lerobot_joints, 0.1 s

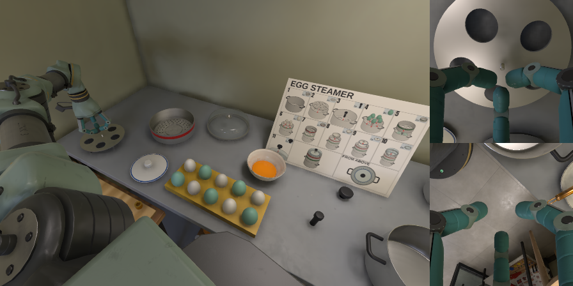R joints 132 71 -119 127 -109 111 -97, 351 -346 218, 0 0 -100, 41 -91 1, 36, tips 0 -26 146, 22 13 147, -22 13 147. L joints 118 89 -136 41 -104 94 0, 235 807 61, 0 -1 -100, 23 97 -1, 11, tips 0 14 132, 12 -7 132, -12 -7 132. Torso joints 379. Base. Head 40 44. Camera 86 54 567, 55 46 -70, 64 -77 0
{"right_j1.pos": 132.2, "right_j2.pos": 70.5, "right_j3.pos": -119.0, "right_j4.pos": 127.2, "right_j5.pos": -109.2, "right_j6.pos": 111.1, "right_j7.pos": -97.1, "right_grip.pos": 25, "right_thumb_x.pos": 0.0, "right_thumb_y.pos": -25.7, "right_thumb_z.pos": 146.3, "right_index_x.pos": 22.3, "right_index_y.pos": 13.3, "right_index_z.pos": 146.9, "right_middle_x.pos": -22.5, "right_middle_y.pos": 13.2, "right_middle_z.pos": 146.9, "left_j1.pos": 117.7, "left_j2.pos": 88.7, "left_j3.pos": -136.1, "left_j4.pos": 41.4, "left_j5.pos": -103.6, "left_j6.pos": 94.0, "left_j7.pos": -0.3, "left_grip.pos": 8, "left_thumb_x.pos": 0.0, "left_thumb_y.pos": 13.8, "left_thumb_z.pos": 132.4, "left_index_x.pos": 11.8, "left_index_y.pos": -7.1, "left_index_z.pos": 132.1, "left_middle_x.pos": -11.7, "left_middle_y.pos": -6.9, "left_middle_z.pos": 132.3, "t1.pos": 378.7, "forward.pos": 0.0, "left.pos": 0.0, "turn_left.pos": 0.0, "pan.pos": 40.0, "tilt.pos": 44.0}

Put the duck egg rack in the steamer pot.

{"right_j1.pos": 133.1, "right_j2.pos": 70.4, "right_j3.pos": -119.7, "right_j4.pos": 127.1, "right_j5.pos": -108.9, "right_j6.pos": 111.0, "right_j7.pos": -97.1, "right_grip.pos": 25, "right_thumb_x.pos": 0.0, "right_thumb_y.pos": -25.5, "right_thumb_z.pos": 146.2, "right_index_x.pos": 21.8, "right_index_y.pos": 13.4, "right_index_z.pos": 146.1, "right_middle_x.pos": -21.9, "right_middle_y.pos": 12.7, "right_middle_z.pos": 146.1, "left_j1.pos": 105.9, "left_j2.pos": 86.2, "left_j3.pos": -136.3, "left_j4.pos": 38.8, "left_j5.pos": -89.6, "left_j6.pos": 86.0, "left_j7.pos": 0.1, "left_grip.pos": 8, "left_thumb_x.pos": 0.0, "left_thumb_y.pos": 13.9, "left_thumb_z.pos": 132.2, "left_index_x.pos": 12.0, "left_index_y.pos": -7.3, "left_index_z.pos": 132.3, "left_middle_x.pos": -12.2, "left_middle_y.pos": -7.1, "left_middle_z.pos": 132.1, "t1.pos": 377.1, "forward.pos": -0.1, "left.pos": -0.1, "turn_left.pos": 0.0, "pan.pos": 39.9, "tilt.pos": 44.0}
